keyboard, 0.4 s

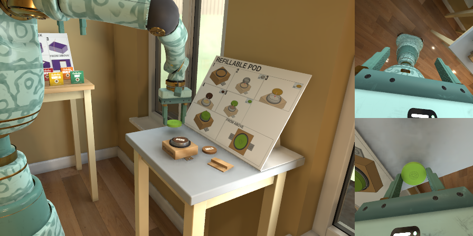R 0 361 968, -1 100 0, -94 -1 -33, 57. L -401 64 1121, 0 100 0, 86 0 -51, 110. Base. Camera 403, 1 34 94, 100 -3 0

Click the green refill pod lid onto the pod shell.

R> d8 r39 s61 x16
